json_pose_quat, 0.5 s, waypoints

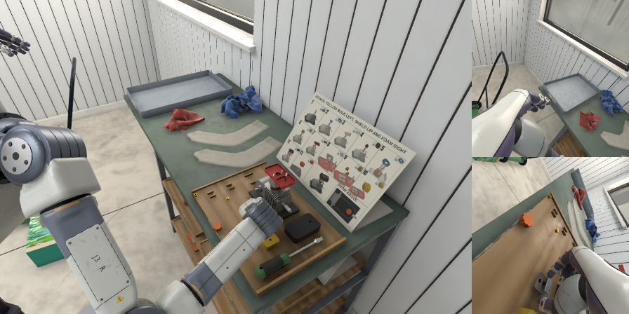R 313 -570 38, 28 -30 -91, 73 68 0, 19, tips 15 23 125, 15 70 125, 6 44 74, -10 40 66, -22 39 60. L 518 273 437, 25 -72 -64, -91 -41 11, 96, tips 15 12 123, 21 -106 124, 4 -106 125, -13 -107 122, -28 -104 102. Camera -219 -630 739, 75 18 -63, 23 -97 0
{"right": {"position": [0.313, -0.570, 0.038], "rotation": [0.191, 0.388, 0.898, -0.085], "gripper": 0.019, "thumb": [0.015, 0.023, 0.125], "index": [0.015, 0.070, 0.125], "middle": [0.006, 0.044, 0.074], "ring": [-0.010, 0.040, 0.066], "little": [-0.022, 0.039, 0.060]}, "left": {"position": [0.518, 0.273, 0.437], "rotation": [0.269, 0.773, -0.473, 0.327], "gripper": 0.096, "thumb": [0.015, 0.012, 0.123], "index": [0.021, -0.106, 0.124], "middle": [0.004, -0.106, 0.125], "ring": [-0.013, -0.107, 0.122], "little": [-0.028, -0.104, 0.102]}}

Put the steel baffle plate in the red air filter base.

{"right": {"position": [0.314, -0.570, 0.038], "gripper": 0.000, "thumb": [0.015, 0.032, 0.125], "index": [0.015, 0.061, 0.126], "little": [-0.021, 0.039, 0.060]}}
